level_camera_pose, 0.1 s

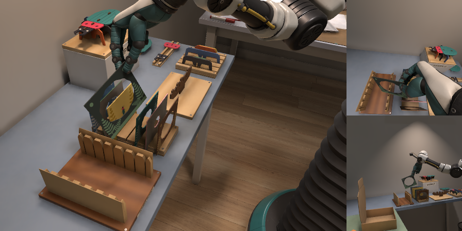R -83 297 489, -16 89 -42, -77 16 62, 0, tips 15 40 124, 23 53 125, 7 52 124, -10 43 56, -22 42 51. Base. Camera 540, 3 65 76, 100 -4 0
R479574372484589458423516562000t500500500i500500500m500500500r500500500l500500500 B500500500

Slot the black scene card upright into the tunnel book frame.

R484577361475584452414503551001t502515494i498492497m499494497
